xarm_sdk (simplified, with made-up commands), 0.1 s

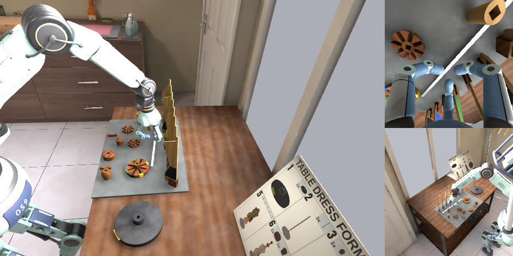R 461 297 41, 11 1 -99, 98 13 11, 26, tips 0 -20 133, 17 9 132, -21 12 133. Base. Camera 554 -508 717, 8 79 -61, 100 -4 7
arm.set_servo_cartesian([461.2, 296.7, 41.3, 173.5, 0.3, 97.7])
arm.set_gripper_position(153)
arm.move_thumb(0.0, -19.6, 132.7)
arm.move_index(16.5, 9.4, 132.5)
arm.move_middle(-20.6, 11.9, 133.1)
base.move(0.0, 0.0, 0.0)

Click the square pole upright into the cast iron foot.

arm.set_servo_cartesian([465.9, 301.4, 41.4, 172.1, -0.3, 89.7])
arm.set_gripper_position(139)
arm.move_thumb(0.0, -20.6, 132.7)
arm.move_index(15.5, 8.4, 132.5)
arm.move_middle(-18.6, 10.9, 132.1)
